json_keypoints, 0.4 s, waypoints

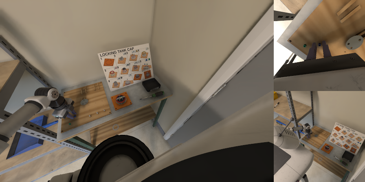R 655 241 829, 0 0 -100, 89 -45 0, 21. Base. Camera 241 -32 1389, 59 -27 -76, -41 -91 0
{"arm": {"points": [654.4, 241.2, 949.0, 636.7, 250.3, 828.9, 672.9, 232.1, 829.0]}, "base": [0.0, 0.0, 0.000]}

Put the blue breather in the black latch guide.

{"arm": {"points": [654.2, 241.1, 946.2, 645.7, 245.7, 826.2, 663.6, 236.7, 826.2]}}
